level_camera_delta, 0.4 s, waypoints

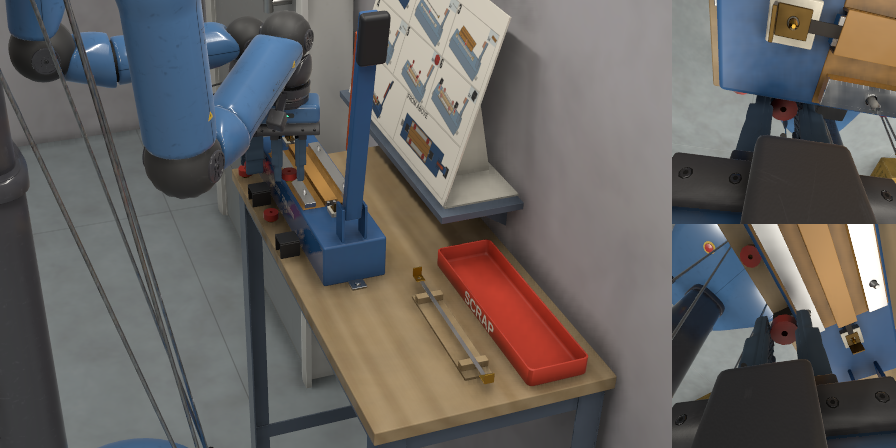R -70 856 1521, 0 100 0, 100 0 4, 23. L -140 925 1672, 0 100 0, 33 0 -94, 23. Base. Camera 974, 0 53 85, 100 0 0

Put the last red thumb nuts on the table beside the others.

R491500502500567500490 L500533500500499499515 B500500500
